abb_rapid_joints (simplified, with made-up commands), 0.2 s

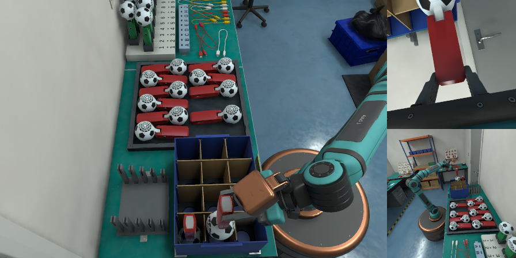R joints -49 -17 102 -50 55 60, 526 328 361, 88 6 -48, -7 100 -1, 48. Base. Camera 597 547 1014, 2 -55 -83, -100 -4 0
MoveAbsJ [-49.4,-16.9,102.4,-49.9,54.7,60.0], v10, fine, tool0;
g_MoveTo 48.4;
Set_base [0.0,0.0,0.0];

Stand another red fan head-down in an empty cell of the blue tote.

MoveAbsJ [-49.5,-17.4,108.8,-53.7,51.4,65.9], v300, fine, tool0;
g_MoveTo 38.4;
